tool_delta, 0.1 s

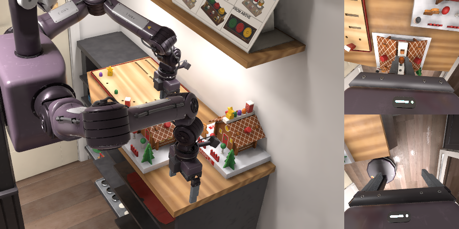R 89 977 976, 0 100 0, 48 0 -88, 110. L 31 997 1415, -3 100 -2, 53 0 -85, 14. Base. Camera 1169, 3 59 80, 100 -6 0

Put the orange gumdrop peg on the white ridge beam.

R500500500 L500500503500500500486 B500500500
